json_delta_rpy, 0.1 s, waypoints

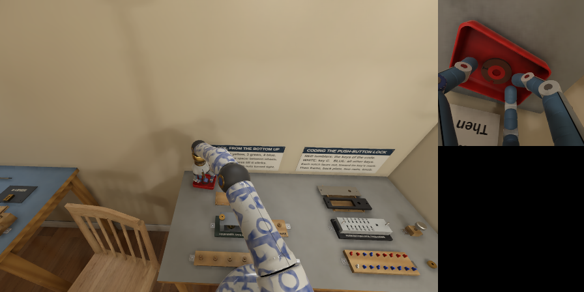R 667 278 30, 10 5 -99, 12 99 6, 38, tips 0 -58 147, 9 5 147, -12 6 146. Base. Camera 25 154 806, 77 3 -64, 4 -100 0

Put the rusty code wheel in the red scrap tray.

{"arm": {"position": {"x": -0.9, "y": -0.9, "z": 24.7}, "rotation": {"roll": 0.3, "pitch": -0.6, "yaw": 0.5}, "thumb": {"thumb_x": 0.0, "thumb_y": -0.7, "thumb_z": 0.0}, "index": {"index_x": -0.8, "index_y": -0.6, "index_z": -0.9}, "middle": {"middle_x": 0.2, "middle_y": 0.0, "middle_z": 0.0}}, "base": {"forward": -0.7, "left": -0.2, "turn_left": 0.0}}
